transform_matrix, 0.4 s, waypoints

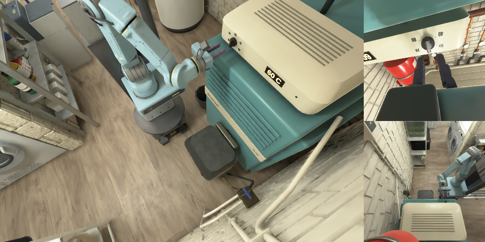R 370 306 995, 1 100 0, -100 1 0, 23. Base. Camera 755 -17 1507, -40 9 -91, 51 85 -14
matrix: 0.001 -1.000 0.008 0.370 -0.004 0.008 1.000 0.306 -1.000 -0.001 -0.004 0.995; gripper: 0.023
base: 0.000 0.000 0.000

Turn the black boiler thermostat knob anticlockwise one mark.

matrix: 0.003 -1.000 0.013 0.369 -0.004 0.013 1.000 0.348 -1.000 -0.003 -0.004 0.989; gripper: 0.014
base: 0.000 0.000 -0.001
